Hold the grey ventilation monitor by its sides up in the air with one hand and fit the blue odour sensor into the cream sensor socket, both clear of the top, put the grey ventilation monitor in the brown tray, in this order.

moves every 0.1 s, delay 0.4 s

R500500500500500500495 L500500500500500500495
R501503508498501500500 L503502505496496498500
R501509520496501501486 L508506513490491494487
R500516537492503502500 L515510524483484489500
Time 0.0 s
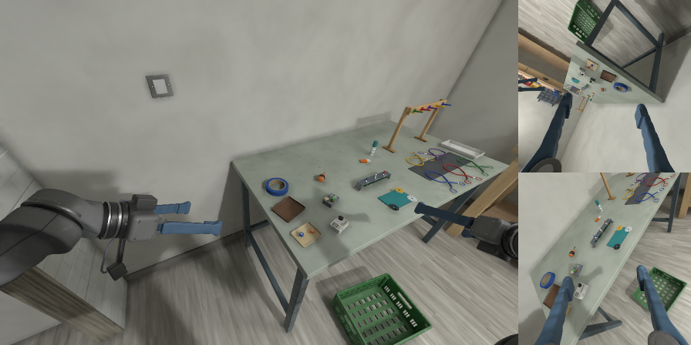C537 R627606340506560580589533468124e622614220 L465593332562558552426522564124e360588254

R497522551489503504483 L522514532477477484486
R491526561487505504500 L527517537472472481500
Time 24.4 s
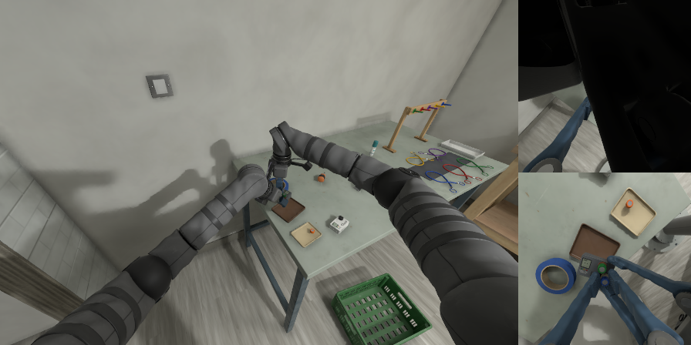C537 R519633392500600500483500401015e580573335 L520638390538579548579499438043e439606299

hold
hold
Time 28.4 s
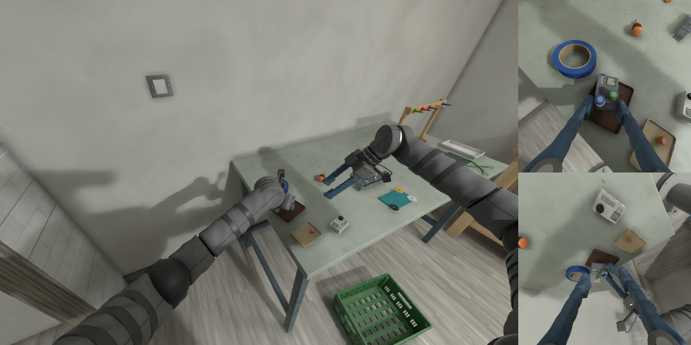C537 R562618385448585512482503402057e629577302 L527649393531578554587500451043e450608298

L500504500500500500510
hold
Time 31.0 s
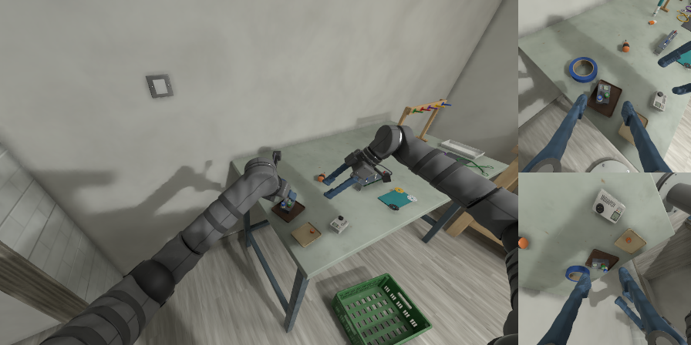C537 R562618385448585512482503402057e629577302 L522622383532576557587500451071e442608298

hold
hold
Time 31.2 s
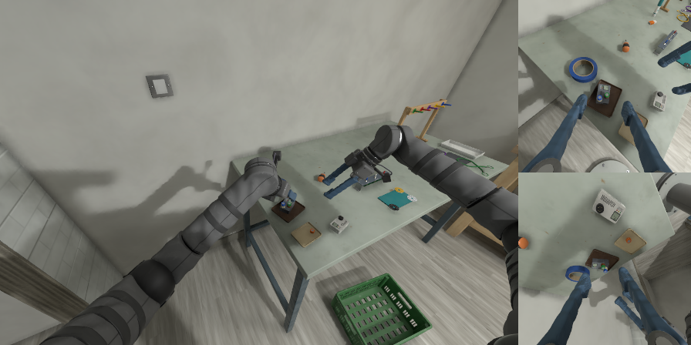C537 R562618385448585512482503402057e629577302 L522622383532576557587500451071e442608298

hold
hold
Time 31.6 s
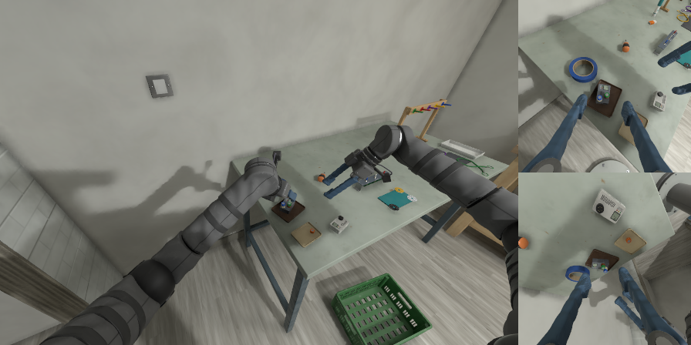C537 R562618385448585512482503402057e629577302 L522622383532576557587500451071e442608298

done
